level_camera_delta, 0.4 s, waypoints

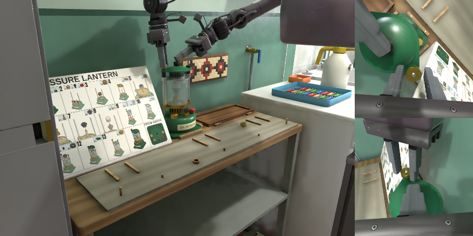R 3 142 1093, -80 49 -36, -41 0 91, 0. L -49 156 1052, 12 99 -2, -16 0 -99, 33. Base. Camera 433, 0 33 94, 100 0 0

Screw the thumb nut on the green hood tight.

R501506500500500498500 L498501500500499500500 B500500500
